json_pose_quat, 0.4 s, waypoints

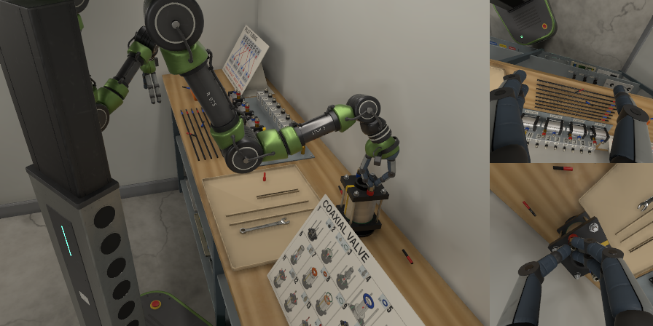R 486 -581 1072, 0 1 -100, -34 94 1, 0, tips 0 -9 145, 12 9 147, -12 8 146. L 413 320 1123, 0 0 -100, 42 91 0, 126, tips 0 75 145, 12 -74 147, -12 -74 147. Base. Camera -518 -900 1780, 65 52 -55, 63 -78 1
{"right": {"position": [0.486, -0.581, 1.072], "rotation": [0.000, -0.173, 0.985, 0.004], "gripper": 0.000, "thumb": [0.000, -0.009, 0.145], "index": [0.012, 0.009, 0.147], "middle": [-0.012, 0.008, 0.146]}, "left": {"position": [0.413, 0.320, 1.123], "rotation": [0.001, 0.216, 0.976, 0.000], "gripper": 0.126, "thumb": [0.000, 0.075, 0.145], "index": [0.012, -0.074, 0.147], "middle": [-0.012, -0.074, 0.147]}, "base": [0.000, 0.000, 0.000]}

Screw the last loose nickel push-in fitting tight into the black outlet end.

{"right": {"position": [0.482, -0.580, 1.069], "rotation": [0.002, 0.308, 0.951, -0.002], "index": [0.012, 0.008, 0.147], "middle": [-0.012, 0.010, 0.148]}, "left": {"position": [0.414, 0.320, 1.122]}}
